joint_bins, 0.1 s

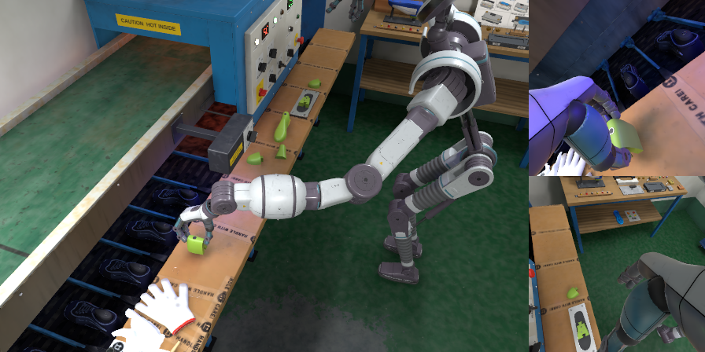R joints 165 52 -110 120 -62 110 22, 553 -250 490, 42 13 -90, -62 -68 -39, 119, tips 21 -14 152, 30 130 154, 6 130 155. L joints 70 60 -22 50 66 -56 -29, 772 849 77, -1 17 -99, -100 -2 0, 56, tips 22 -20 153, 30 -96 154, 6 -96 155. Torso joints 437. Base. Camera 197 1692 1274, 26 -69 -67, -94 -35 0

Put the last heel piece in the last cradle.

128 128 128 127 128 128 128 255 128 128 128 128 128 128 128 128 128 113 140 125 151 130 134 148 88 128 128 128 128 128 128 128 128 128 128 128 128 128
